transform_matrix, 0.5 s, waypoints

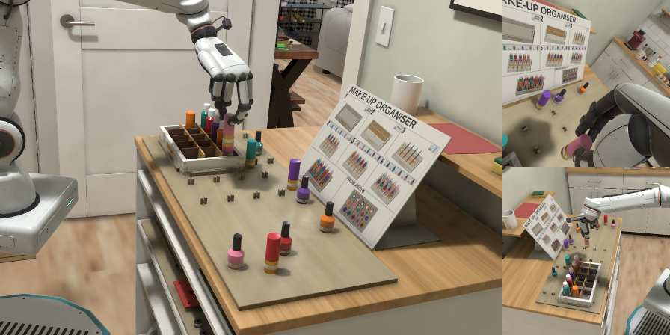R 590 153 201, 2 -1 -100, 77 -64 2, 19, tips 21 46 176, 34 86 178, 8 87 177, -15 61 80, -31 59 72. Camera 702 -1221 668, -3 92 -40, 99 7 8
matrix: 0.644 0.765 0.018 0.590 0.765 -0.643 -0.015 0.153 0.001 0.023 -1.000 0.201; gripper: 0.019; thumb: 0.021 0.046 0.176; index: 0.034 0.086 0.178; middle: 0.008 0.087 0.177; ring: -0.015 0.061 0.080; little: -0.031 0.059 0.072

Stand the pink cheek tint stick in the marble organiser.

matrix: 0.581 0.814 0.016 0.497 0.814 -0.581 -0.011 0.328 0.000 0.019 -1.000 0.196; gripper: 0.004; thumb: 0.022 0.057 0.173; index: 0.033 0.080 0.176; middle: 0.009 0.083 0.176; little: -0.030 0.059 0.072
